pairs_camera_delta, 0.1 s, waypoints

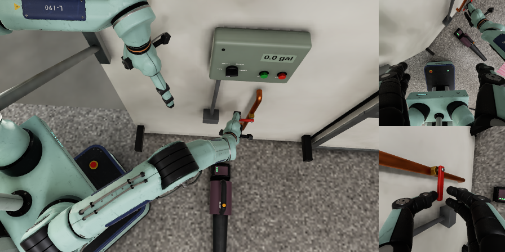R 218 -15 1225, 33 -36 87, -5 92 39, 18, tips 0 -21 176, 15 20 178, -15 20 178. L -118 -134 805, 0 33 94, 66 71 -25, 152, tips 0 92 177, 15 -91 178, -15 -91 178. Camera 1746, 0 -33 -94

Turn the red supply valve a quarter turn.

R: position x=+1 y=+2 z=+10 rotation rx=-1.5 ry=+1.7 rz=-4.2 grip=-6 thumb thumb_x=+0 thumb_y=+5 thumb_z=-1 index index_x=+0 index_y=-4 index_z=-1 middle middle_x=+0 middle_y=-4 middle_z=-1 | L: position x=+0 y=+0 z=+0 rotation rx=-0.5 ry=-0.1 rz=+0.0 thumb thumb_x=+0 thumb_y=+0 thumb_z=+0 index index_x=+0 index_y=+0 index_z=+0 middle middle_x=+0 middle_y=+0 middle_z=+0
